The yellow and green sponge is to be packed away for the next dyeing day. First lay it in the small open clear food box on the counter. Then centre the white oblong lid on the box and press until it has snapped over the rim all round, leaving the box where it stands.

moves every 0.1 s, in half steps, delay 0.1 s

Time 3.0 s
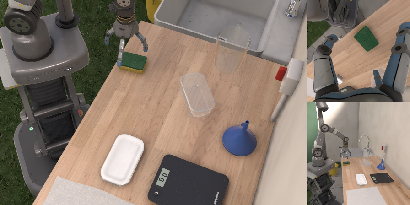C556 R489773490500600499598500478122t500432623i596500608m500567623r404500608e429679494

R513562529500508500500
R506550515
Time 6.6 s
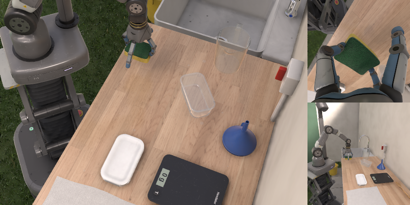C556 R502777490506600503588496452076t500454623i589500614m500543624r411500614e440684494

R578496444502538488500i502500498r498500498
R576500445501538487500i503500498r497500498
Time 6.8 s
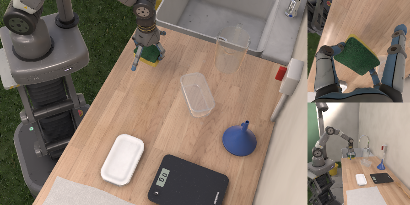C556 R510775484510599503580494440077t500454623i592500612m500544623r408500612e444687491

R576498445501538487500
R577498447498538486500
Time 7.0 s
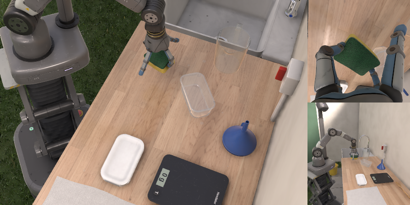C556 R517775479513599502573492432077t500454623i592500612m500544623r408500612e449691489

R577498447498538486500m500495500
R577498447496538486500
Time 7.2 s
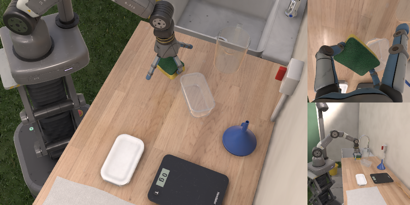C556 R528775471519598499558488420077t500454623i594500611m500544623r406500611e454696486

R577500447497536488500
R565504454497530488500
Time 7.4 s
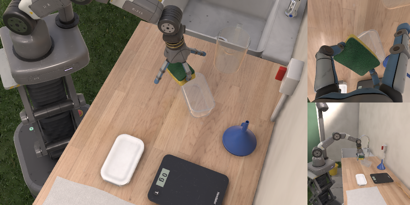C556 R537775465523597495545485412077t500454623i595500610m500544623r405500610e459703484

R552506464496526491500
R535508476495520493500
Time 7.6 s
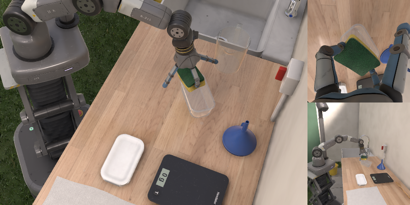C556 R545776460526596492534483407078t500454623i595500610m500545624r405500610e464711482

R520510487498514494500
R508504494
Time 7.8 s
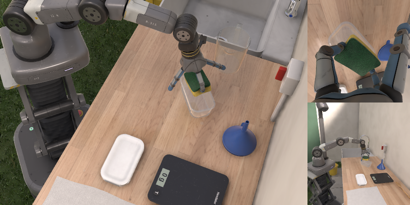C556 R549777457527596488526481405078t500454623i595500610m500545624r405500610e467719481

hold
R496498502499500498500
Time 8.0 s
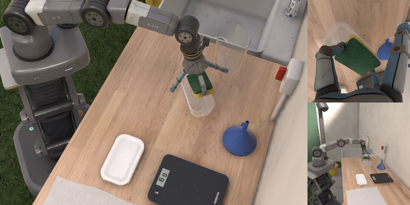C556 R550778456528595487523481405078t500454623i595500610m500545624r405500610e468721481

hold
hold
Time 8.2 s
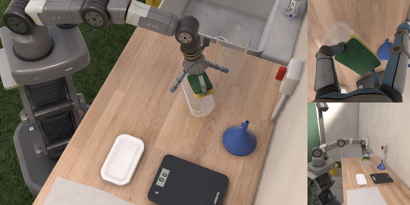C556 R550778456528595487523480405078t500454623i595500610m500545624r405500610e468721481

hold
hold
R496496502
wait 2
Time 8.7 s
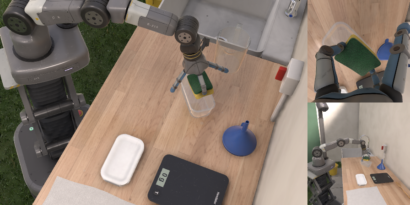C556 R550778456528595487523480405078t500454623i595500610m500545624r405500610e468721481

hold
R492512501
R489532500
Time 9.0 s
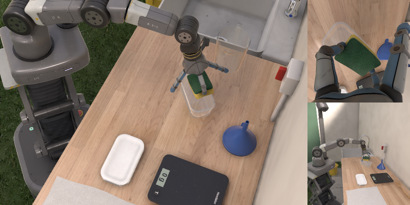C556 R550778456528595487523480405078t500454623i595500610m500545624r405500610e468721481

R493548499501502497500
R496558500
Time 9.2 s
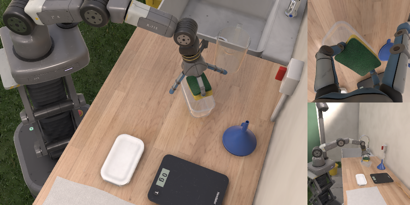C556 R550782456528595487523480405078t500454623i595500610m500545624r405500610e467720481

R496554502
R496544502500500500500
